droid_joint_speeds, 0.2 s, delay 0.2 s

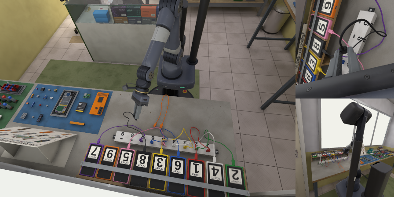R joints 21 16 104 17 15 23, 542 -162 170, 70 -18 -69, -64 -58 -50, 15. Torso joints 463. Base. Camera 890 9 908, -52 -14 -84, -14 99 -8

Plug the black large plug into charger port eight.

[-0.03, 0.45, -0.31, -0.80, -0.15, 1.36, 1.00, 0.000, 0.000, 0.000, 0.00]
